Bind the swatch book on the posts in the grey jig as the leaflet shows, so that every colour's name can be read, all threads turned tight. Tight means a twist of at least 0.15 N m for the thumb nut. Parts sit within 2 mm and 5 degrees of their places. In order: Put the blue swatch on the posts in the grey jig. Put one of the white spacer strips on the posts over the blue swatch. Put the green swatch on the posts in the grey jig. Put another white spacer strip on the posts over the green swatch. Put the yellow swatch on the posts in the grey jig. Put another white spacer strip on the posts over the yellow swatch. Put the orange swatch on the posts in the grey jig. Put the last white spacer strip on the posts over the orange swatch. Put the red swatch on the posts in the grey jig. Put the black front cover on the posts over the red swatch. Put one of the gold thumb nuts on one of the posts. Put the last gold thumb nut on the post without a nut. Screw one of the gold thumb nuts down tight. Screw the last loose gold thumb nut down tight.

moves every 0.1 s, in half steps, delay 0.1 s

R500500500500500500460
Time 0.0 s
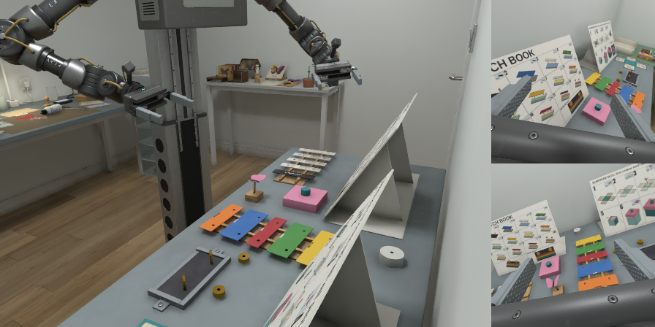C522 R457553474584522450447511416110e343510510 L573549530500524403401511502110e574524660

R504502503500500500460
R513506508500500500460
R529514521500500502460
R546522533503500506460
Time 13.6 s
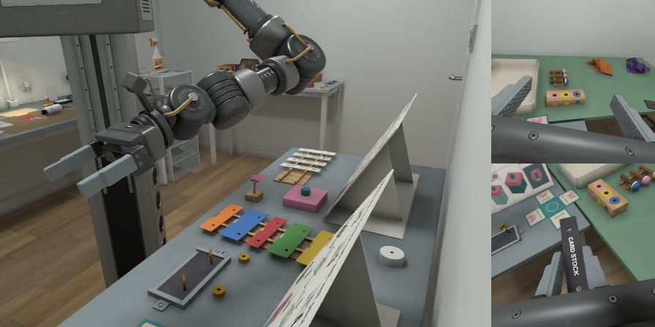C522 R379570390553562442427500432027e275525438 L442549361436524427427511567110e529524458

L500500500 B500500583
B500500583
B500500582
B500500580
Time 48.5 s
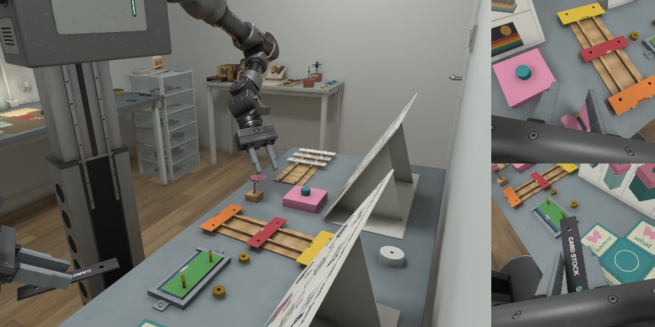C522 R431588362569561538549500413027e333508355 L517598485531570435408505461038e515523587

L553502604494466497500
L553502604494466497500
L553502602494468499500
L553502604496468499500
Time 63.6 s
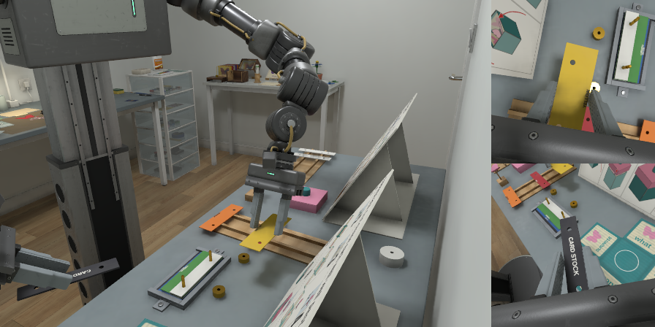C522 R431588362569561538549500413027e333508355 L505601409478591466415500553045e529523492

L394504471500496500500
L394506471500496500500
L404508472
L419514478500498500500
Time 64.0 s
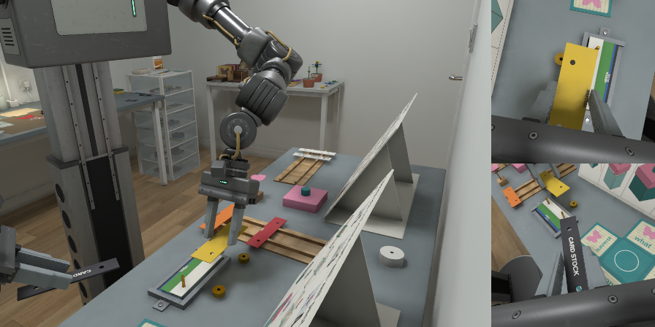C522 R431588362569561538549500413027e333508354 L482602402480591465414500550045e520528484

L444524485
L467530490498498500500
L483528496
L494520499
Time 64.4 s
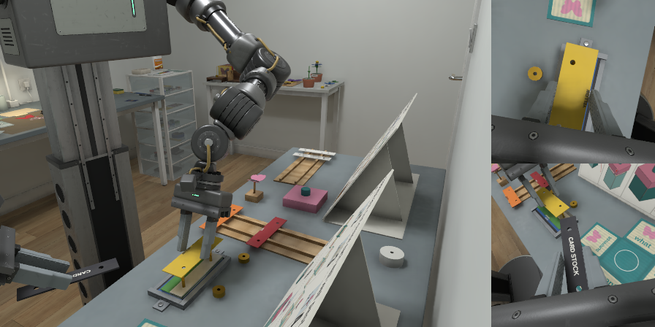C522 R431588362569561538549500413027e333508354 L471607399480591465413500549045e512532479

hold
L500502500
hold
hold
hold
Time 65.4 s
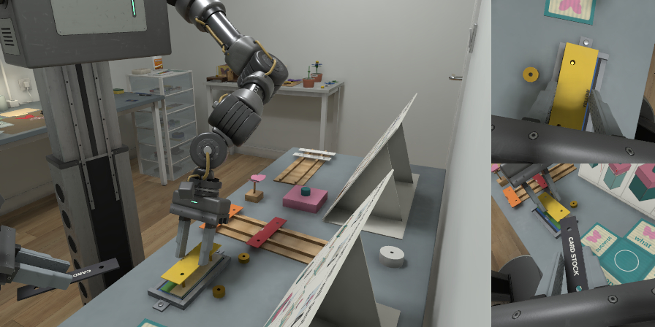C522 R431588362569561538549500413027e333508355 L470610399480591464413500549045e511534479

L500504502
L500506502
hold
hold
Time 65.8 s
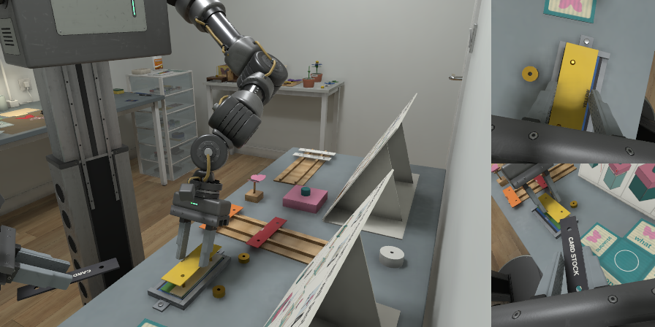C522 R431588362569561538549500413027e333508355 L470611399480591464413500549045e511534479

hold
L500506500
L500514500
L500518500
L500518500
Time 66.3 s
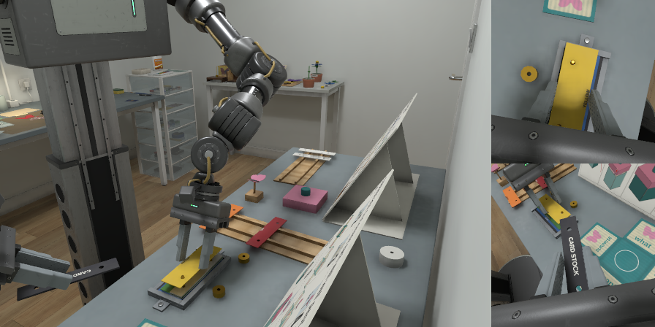C522 R431588362569561538549500413027e333508355 L470613399480591464413500549045e510535479

L500516500
L500510500500500500510
L500504500
hold
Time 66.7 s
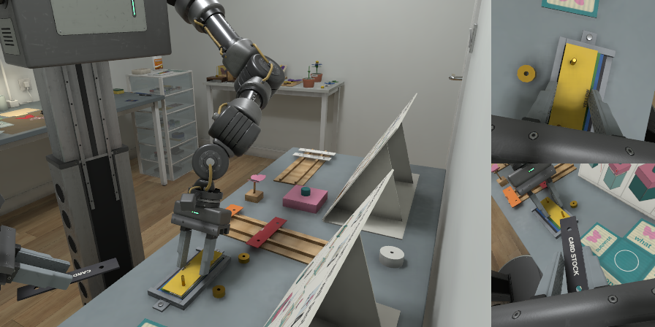C522 R431588362569561538549500413027e333508355 L470616399480591464413500549049e509536479

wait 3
L500498502
L500488502
L500474502500500500483
L502450504
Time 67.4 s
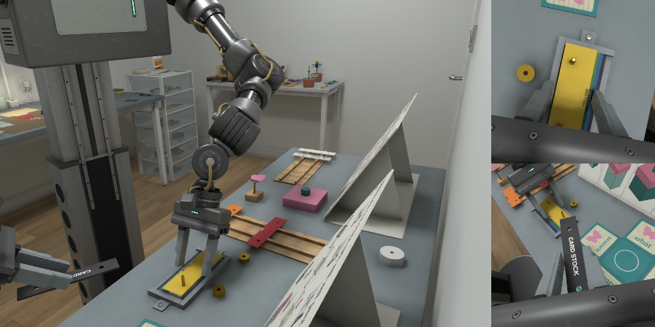C522 R431588362569561538549500413027e333508355 L470615399480591464413500550055e509536479

L505430509500498500500e525482507
L513424523498494500500
L519432540498490500500
L532450563496484499500
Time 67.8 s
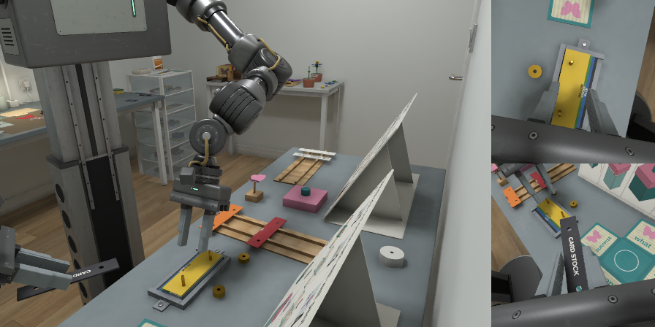C522 R431588362569561538549500413027e333508355 L471602402481591463412501548038e515532481

L545468583492478497500
L550488597492474497500
L551496601492472499500
L551500601490472497500
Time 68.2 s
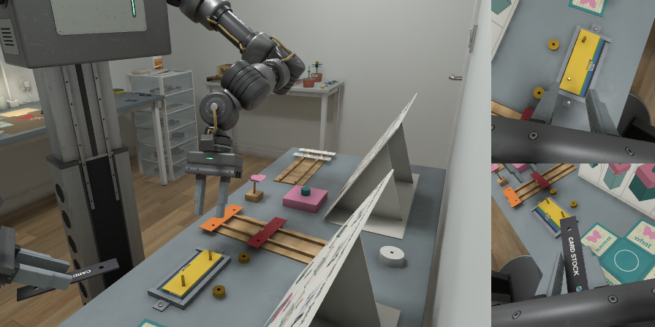C522 R431588362569561538549500413027e333508355 L482594420490589455405505532038e527533505

L551502601490472497500
L550502599492472497500
L553502600492472497500
L551502601490472497500
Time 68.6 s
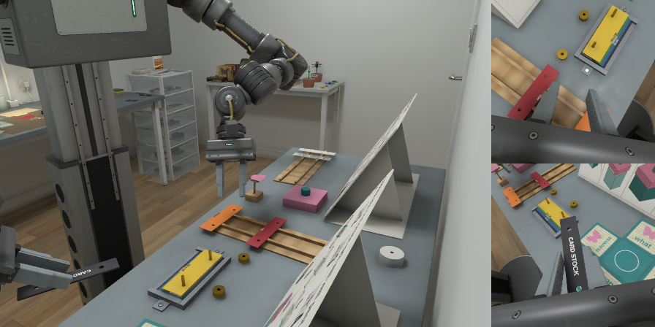C522 R431588362569561538549500413027e333508355 L491594438500586449401508513038e530534526

L551502601490472497500
L550502599490472497500
L550500599490472497500
L553500600490472497500
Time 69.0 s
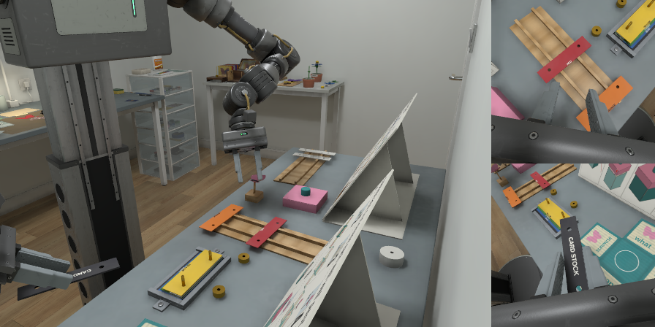C522 R431588362569561538549500413027e333508355 L503595459512582444401509492038e528530557

L552500598489472495500
L552500598489472495500
L553500600489472495500
L553500600489472495500
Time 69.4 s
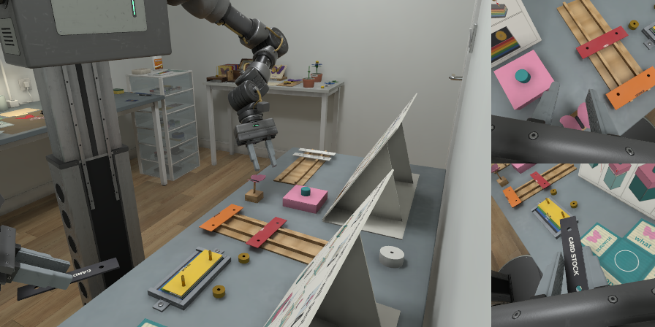C522 R431588362569561538549500413027e333508355 L514594481526578442405510471038e522521580

L553502600489472495500
L552502598490472497500
L553500602490472497500
L551500603491472495500
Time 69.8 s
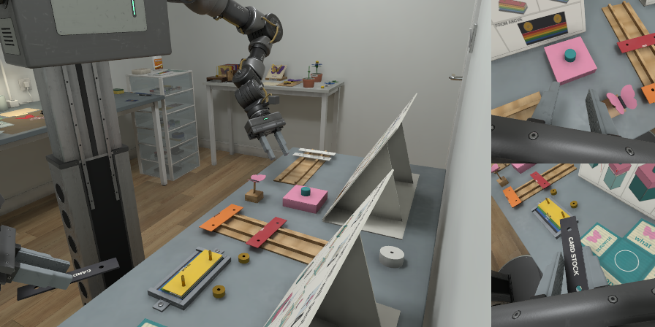C522 R431588362569561538549500413027e333508355 L526595502539573443413509452038e519509592

L551500603491470495500
L551502603490470497500
L551502603490472497500
L551500603492472497500
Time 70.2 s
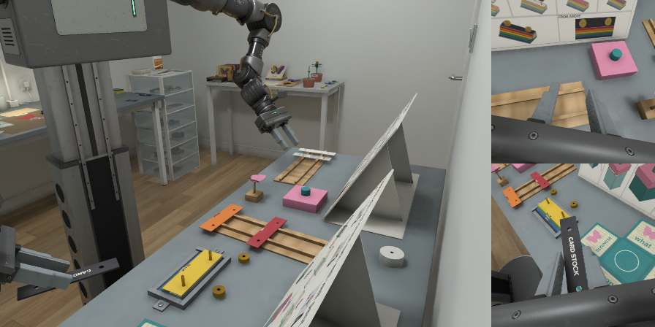C522 R431588362569561538549500413027e333508355 L537594524552568448425506434038e519499596

L551500601492472497500
L551504601491472495500
L549510601491472495500
L541522588494478497500
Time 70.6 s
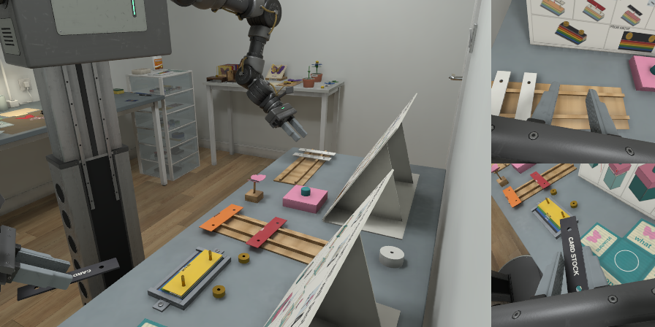C522 R431588362569561538549500413027e333508355 L548595546563563455440503420038e519495598

L533536572496484499500
L522548546498490498500
L511554523
L503544508500498500500
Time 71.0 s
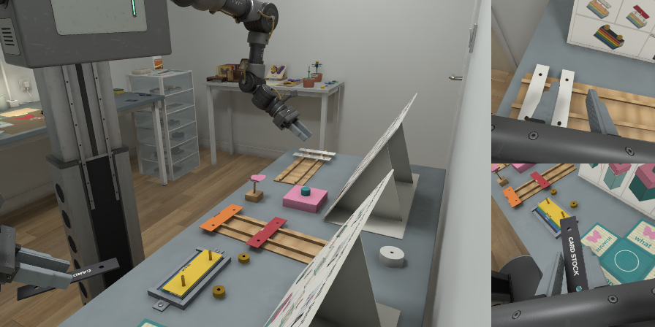C522 R431588362569561538549500413027e333508355 L556601561569560460450500413038e515500599

L500526502
L500512500
hold
hold
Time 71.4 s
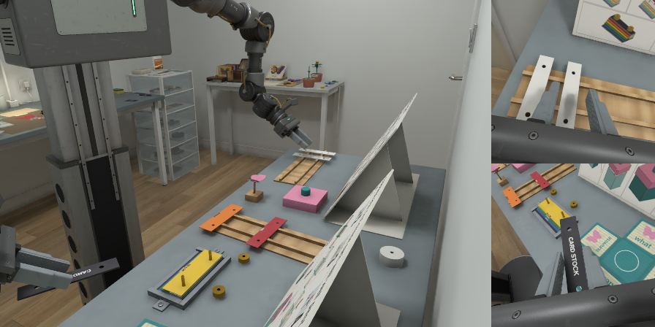C522 R431588362569561538549500413027e333508355 L556608562570560460451500413038e513506599

L504512498
L509522495
L509530495e497528488
L507534495
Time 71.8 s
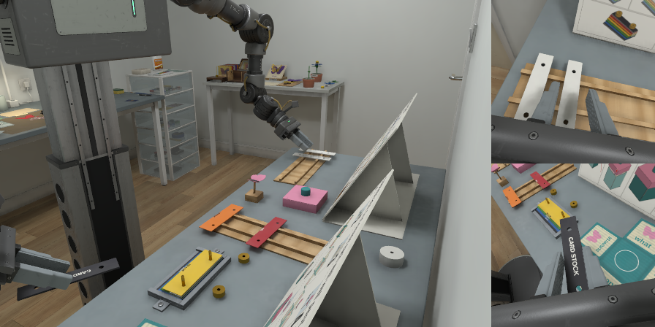C522 R431588362569561538549500413027e333508355 L557611562570560461451500413038e512508599

L504528498
L500518500
L500508500
hold
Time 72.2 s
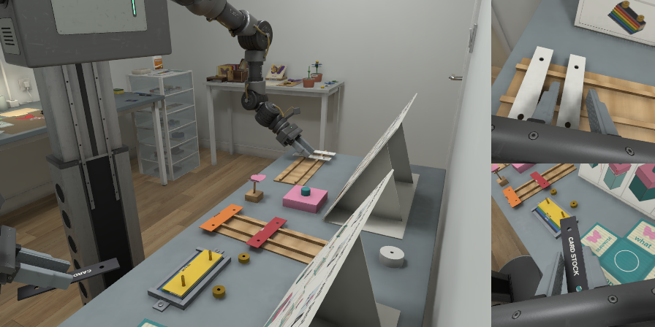C522 R431588362569561538549500413027e333508355 L558617561570560460451500413038e510514597

hold
L500500500500500500483
hold
hold
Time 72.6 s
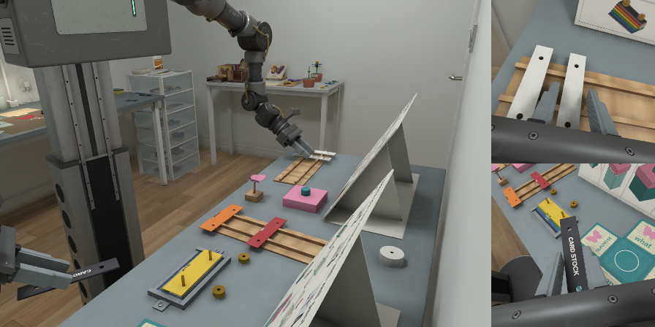C522 R431588362569561538549500413027e333508355 L559617561570560461451500413036e510514597

hold
hold
hold
L498488500
L498472500
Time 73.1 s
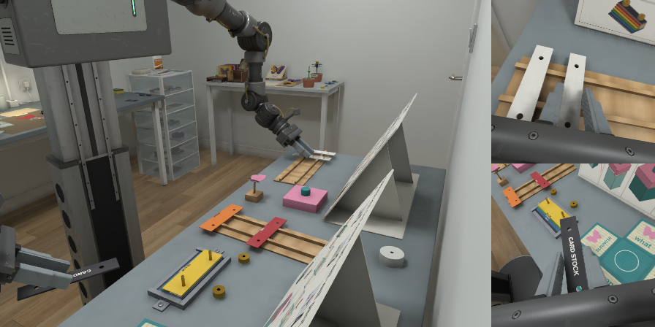C522 R431588362569561538549500413027e333508355 L558617561570560461451500413027e510514597

L498446496
L494426487500502500500
L486422469500508500500
L478432450500514500500
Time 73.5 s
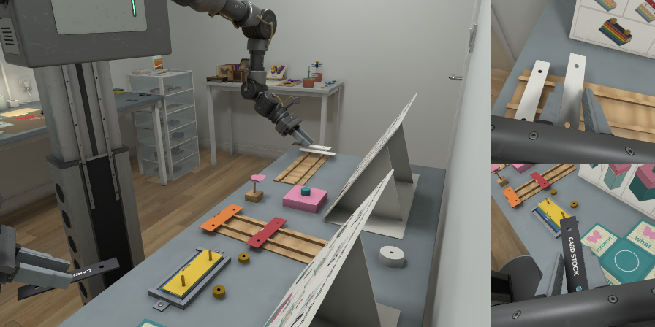C522 R431588362569561538549500413027e333508355 L557602558569560459449500414027e516501598

L467452426500522500500
L456472403498528500500
L451490393498530500500
L448498390498530500500
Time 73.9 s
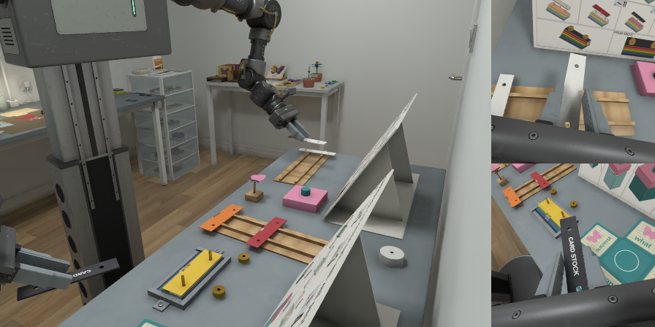C522 R431588362569561538549500413027e333508355 L549595542562560449436500423027e518496598

L446500390500532500500
L446502390500532500500
L446502392500532500500
L447502394498532500500
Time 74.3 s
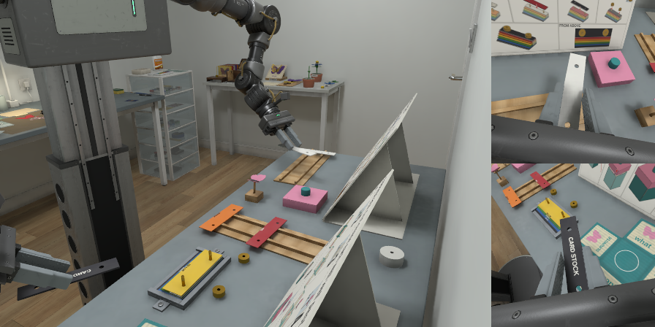C522 R431588362569561538549500413027e333508355 L537595519549560437421501439027e518502596

L446502392500532502500
L447502394500530502500
L447502394500530500500
L445502394500532500500
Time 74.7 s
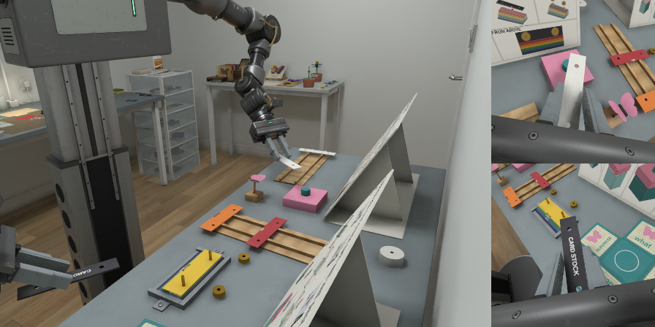C522 R431588362569561538549500413027e333508355 L526596496533560428409500458027e518511592

L444502392500532502500e514548454
L445500394500532502500e515548446
L447500394500532500500e513550440
L447502396500532500500e512550434
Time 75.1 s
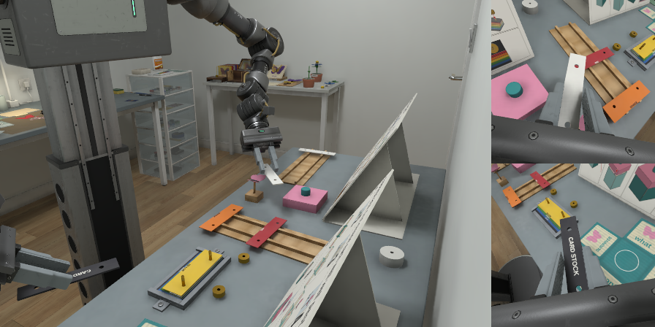C522 R431588362569561538549500413027e333508355 L513596474516560422402500481027e519522583

L445502398500530502500e515548426
L445500398500530502500
L447500398500530500500
L445502396500532500500
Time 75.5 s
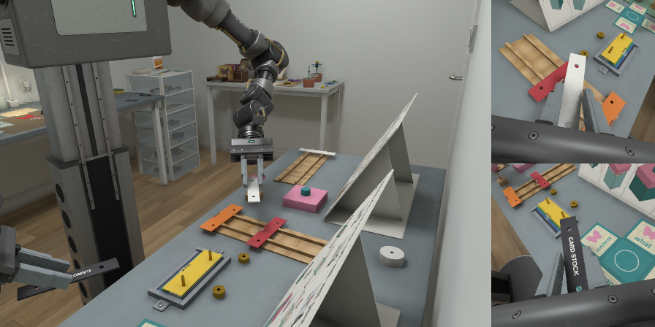C522 R431588362569561538549500413027e333508355 L501596451498560420400500503027e522532567

L445502398500530500500
L447500400500530500500
L447500398500530500500
L447502400502530500500
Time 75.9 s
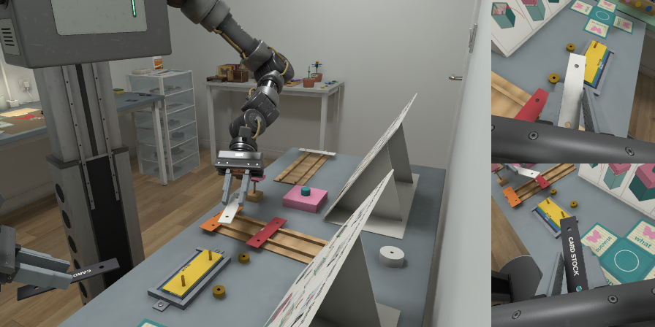C522 R431588362569561538549500413027e333508354 L489597429480560422403501526027e523540545

L445504400502530502500
L448506404500528500500
L455514415500522500500
L465524432500514500500
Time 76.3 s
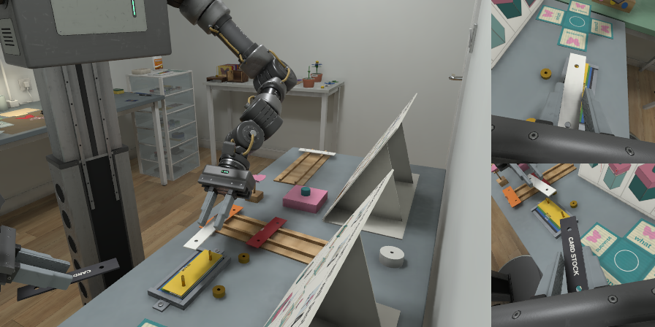C522 R431588362569561538549500413027e333508354 L476599406462560430412500547027e521543514

L479536458
L490544481500502500500
L497538494
L500522498
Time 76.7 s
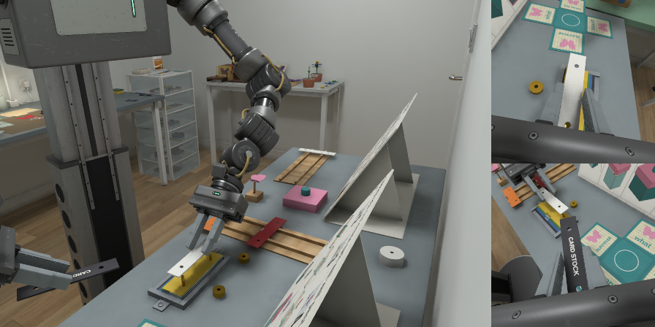C522 R431588362569561538549500413027e333508355 L473606400460560431413500550027e516545506

hold
hold
hold
L500502502
L500504500
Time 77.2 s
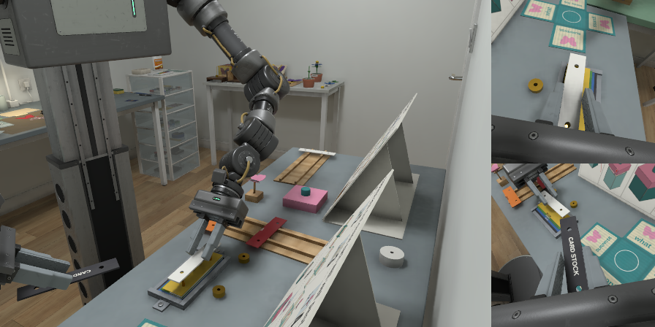C522 R431588362569561538549500413027e333508355 L473608400460560431413500550027e515545506

L500506500
L500506500
hold
L500504500
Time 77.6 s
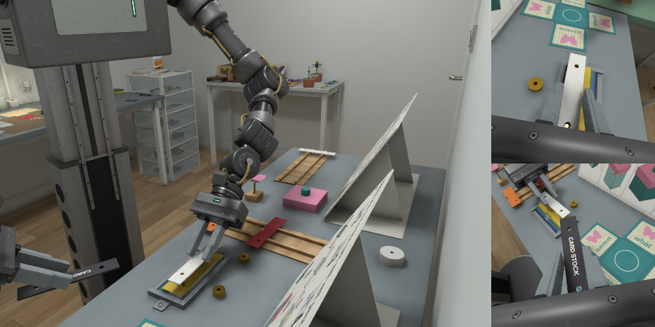C522 R431588362569561538549500413027e333508355 L473609400460560431413500550027e515546505

L500506500
L500506502
L500506502
hold
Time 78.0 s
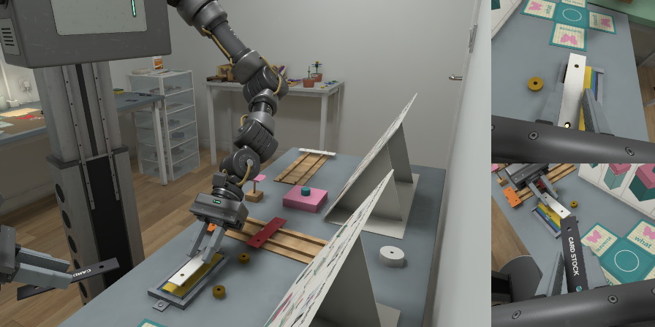C522 R431588362569561538549500413027e333508355 L473610400460560431413500550027e514546505

hold
L500500500
hold
L500504500
L500514500
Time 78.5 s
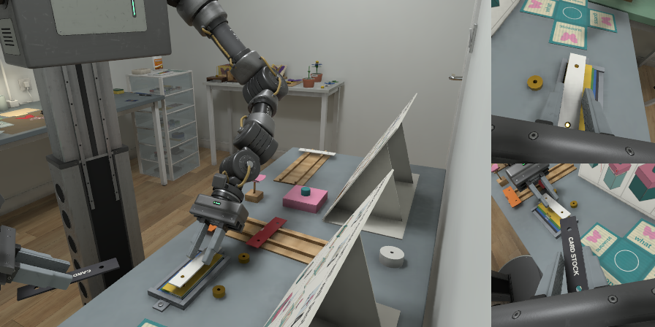C522 R431588362569561538549500413027e333508355 L473611400460560431413500550027e514546505

L500518500
L500516500
L500516502500500498510
hold
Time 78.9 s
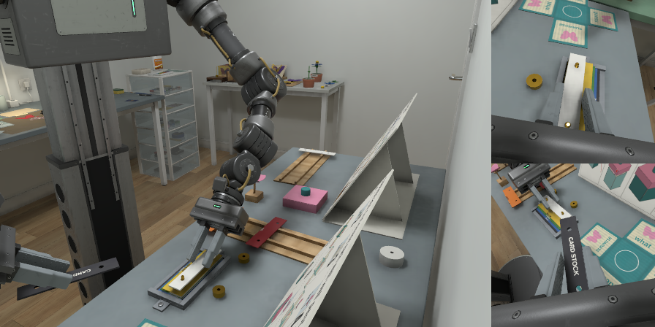C522 R431588362569561538549500413027e333508354 L473612400460559430413500550027e513547505

L500516502504500500500
hold
hold
hold
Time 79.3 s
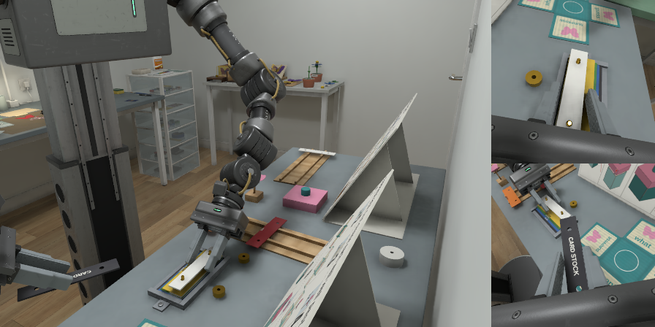C522 R431588362569561538549500413027e333508354 L473615400460560431413500550037e512547504

L500498500
hold
hold
hold
